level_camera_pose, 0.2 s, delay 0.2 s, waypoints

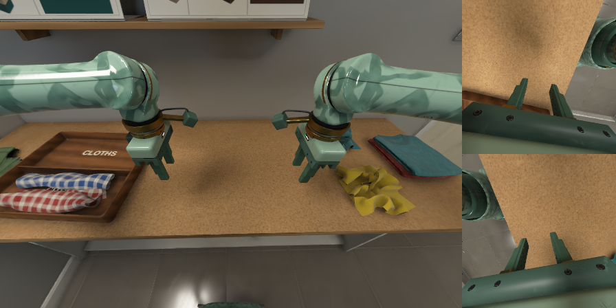R 177 307 244, -2 100 1, -1 -1 100, 43. L -165 307 251, 0 100 1, 1 1 -100, 42. Base. Head 0 46. Camera 1267, 0 72 70, 100 0 0
R544577311498600501499499600043 L459577313500600501501501400042 B500500500 E500500

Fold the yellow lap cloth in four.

B502385501 E501497
